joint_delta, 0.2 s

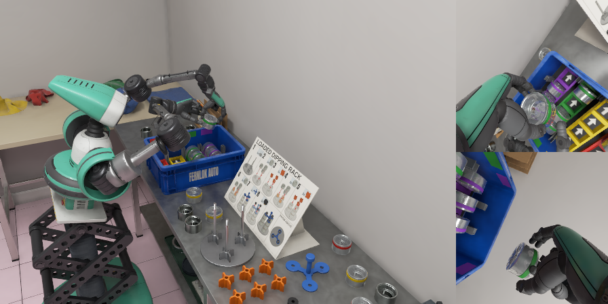R joints 137 17 -96 109 47 -88 18, 563 17 275, 72 -60 -35, 64 77 -1, 74, tips 15 2 124, 24 91 125, 6 91 125, -10 41 66, -21 39 60. L joints 139 1 -100 48 102 -97 31, 592 -3 279, -28 24 -93, -94 14 32, 60, tips 15 -9 125, 24 -83 125, 6 -85 125, -10 -43 56, -22 -42 51. Torso joints 143. Base. Camera -84 -1572 1059, 38 79 -49, 90 -43 1

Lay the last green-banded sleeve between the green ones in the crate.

R485510487485480525491500t500501500i500500500m500500500r500500500l500500500 L501499501499500499499485t501481498i499510499m500509498r500501500l500500500 B500500500
